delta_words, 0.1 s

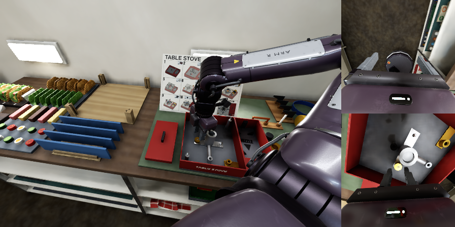R 119 456 363, 0 100 -1, 38 -1 -92, 34. L -539 376 -102, 0 100 0, 16 0 99, 110. Base. Head -36 43. Camera 538, 0 68 73, 100 0 0

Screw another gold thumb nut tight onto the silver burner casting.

R right 10 up 40 tipaway 0 L right 0 B500500500
